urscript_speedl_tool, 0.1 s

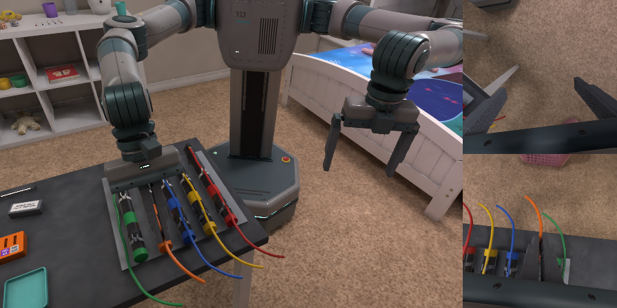R -130 491 358, 17 92 -34, -90 0 -44, 5. L 294 442 509, 0 100 0, 99 0 -13, 128. Camera 1325, 1 63 78, 100 -1 0

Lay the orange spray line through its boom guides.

speedl(in_tool([0.001, -0.001, 0.000, 0.00, 0.00, 0.00]), a=5) # right
rq_move(255) # right
speedl(in_tool([0.000, -0.005, -0.001, 0.00, 0.00, 0.00]), a=5) # left
rq_move(0) # left
